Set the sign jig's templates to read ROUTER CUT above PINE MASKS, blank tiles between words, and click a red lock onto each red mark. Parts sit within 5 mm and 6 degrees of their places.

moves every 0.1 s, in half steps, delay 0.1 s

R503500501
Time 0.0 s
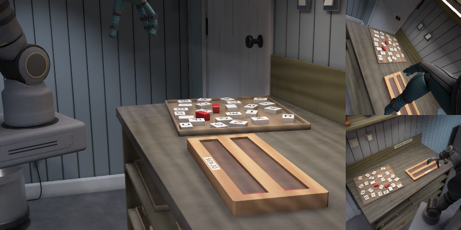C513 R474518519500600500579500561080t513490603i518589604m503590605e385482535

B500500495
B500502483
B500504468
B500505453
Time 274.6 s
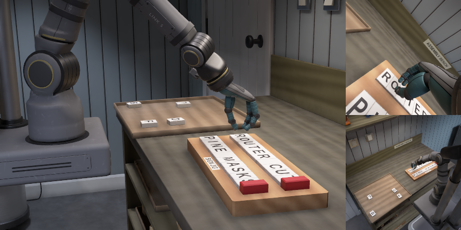C513 R534576538500600499598500520015t513526604i518553605m503554605e450478527

R465498644
R457498636e470496573
R452498630502498499500e463500568
R444498627e457502566
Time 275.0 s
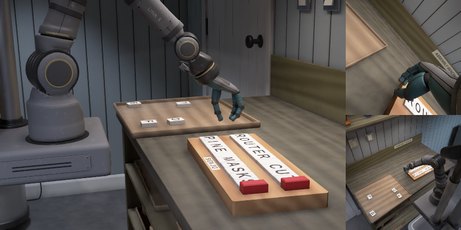C513 R527576562500600500598500520017t513524604i518554606m503555605e445478540

R434500629501498502500e448504568
R421498631e437508569
R412498630500498500500e428510564
R402498626
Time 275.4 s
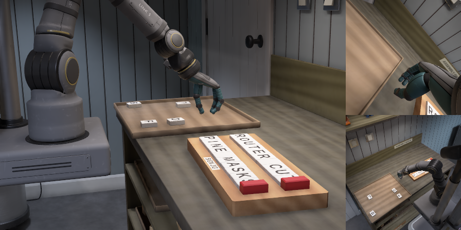C513 R514576585500600500598500521017t513524604i518554606m503555605e434479552

R396498623
R387500618
R381500616
R374500613500498500500
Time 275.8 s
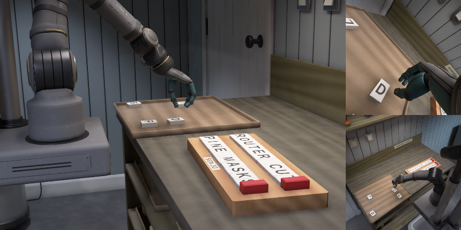C513 R495576606500600500598500522018t513524604i518554606m503555605e420482560

R367500609
R364506606501498502500e449520513
R360512603501498502500e474516514
R364518597e491516519
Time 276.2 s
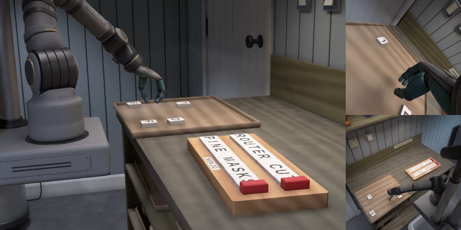C513 R471577626500600499597500523018t513524604i518554606m503555605e410486563

R373522589e495522527
R396522572503498501500e495524528
R427518551
R458512528
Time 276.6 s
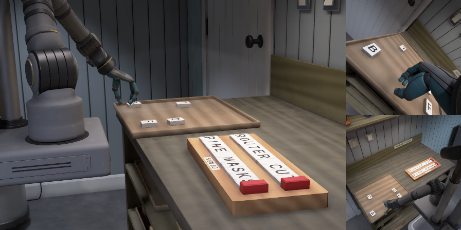C513 R452581640500600500597500523018t513524604i518554606m503555605e408490568

R482506513
hold
R502498499
hold
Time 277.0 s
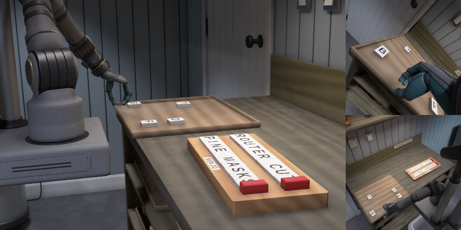C513 R449582641500600500597500524018t513524604i518554606m503555605e407491569

hold
hold
hold
R505498496
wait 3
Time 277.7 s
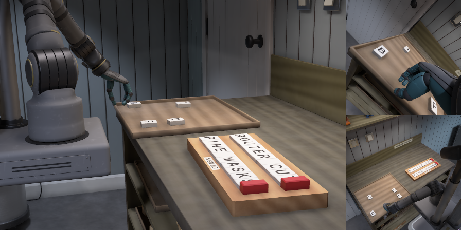C513 R449581641500600500597500524018t513524604i518554606m503555605e408491569

hold
R501512502
R502526504
R502534504e500516520
R503534501
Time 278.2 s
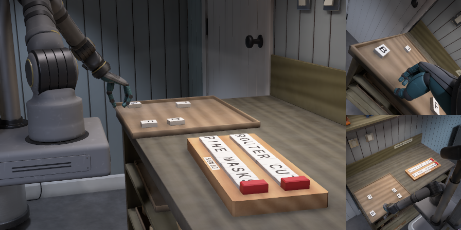C513 R449585642500600500597500524018t513524604i518554606m503555605e407492571

R502526499
R501518497t500503500i500497500m500498500
R501510497t500505500i500494500m500495500
R501506497i500494500
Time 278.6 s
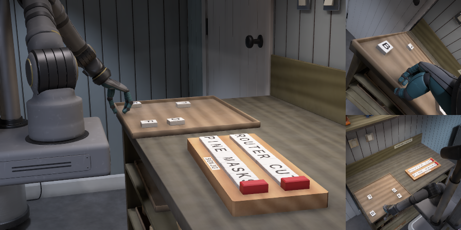C513 R449589642500600500597500524013t513526604i518552606m503553605e407494572

R502502499t500504500i500494500m500495500
Rt500504500i500494500m500495500
Rt500504500i500494500m500495500
Rt500501500i500498499m500495500
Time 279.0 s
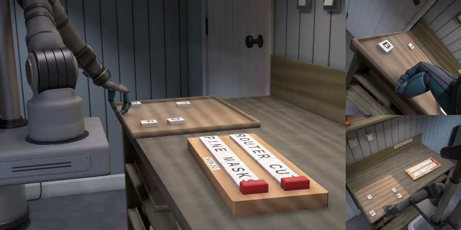C513 R449589642500600500597500524004t513530605i518546606m503547605e407494573

Rt500503499i500495498m500499499
Rt501511496i499490496m500497498
R505500498t502519492i499487494m500495497
R513500499t502521491i499486493m500494497
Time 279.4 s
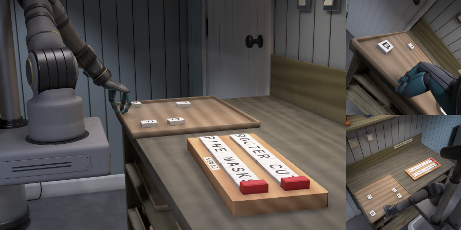C513 R450589642500600500597500524001t513530604i518544606m503545605e407494573

R531498501500502500500
R556498503i500488494m501497498
R579498505500506500500i502490495m501499499
R596498509500508500500
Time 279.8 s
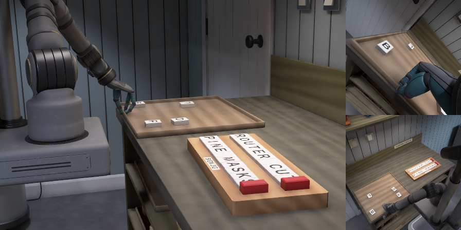C513 R457589642500600500597500522001t511529605i514542605m504544604e410495575

R603498510500508500500
R605498509500510500500
R605498509500510500500
R603498508500510500500
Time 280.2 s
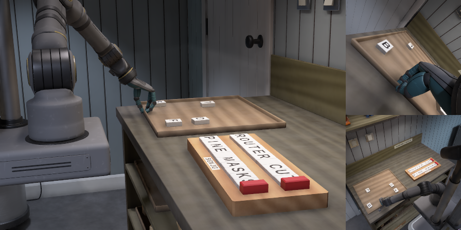C513 R475589644500600500599500516001t512531604i518544606m504545604e419498579

R591498507500510500500
R575498505502508499500
R550498504502506499500
R529498502t502516494i499490496
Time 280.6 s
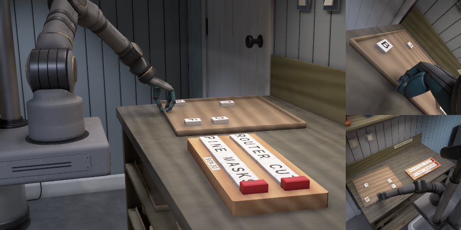C513 R489589646500600500599500511001t512531604i518544606m504545604e427502582

Rt501505499i500497499m500499500
Rt500499500i500501500m500501500
Rt500499500i500501500
Rt500499500i500502500m500502500
